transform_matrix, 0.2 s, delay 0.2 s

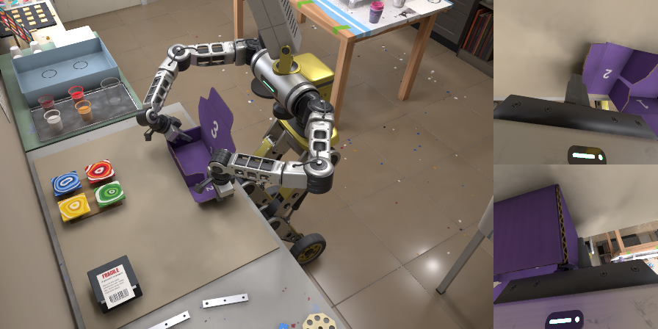R 402 -119 44, -67 2 -74, -4 -100 1, 9. L 430 233 69, -1 -17 -99, -3 -99 17, 0. Base. Camera 784 1088 1196, -33 -61 -72, -88 47 0
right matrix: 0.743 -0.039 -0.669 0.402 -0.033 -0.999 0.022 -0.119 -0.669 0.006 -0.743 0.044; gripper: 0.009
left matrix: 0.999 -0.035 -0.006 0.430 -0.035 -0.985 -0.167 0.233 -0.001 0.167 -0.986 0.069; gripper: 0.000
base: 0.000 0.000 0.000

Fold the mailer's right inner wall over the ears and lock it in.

right matrix: 0.744 -0.039 -0.667 0.402 -0.027 -0.999 0.028 -0.117 -0.668 -0.003 -0.744 0.043; gripper: 0.000
left matrix: 0.999 -0.034 -0.015 0.429 -0.038 -0.925 -0.379 0.204 -0.001 0.379 -0.925 0.052
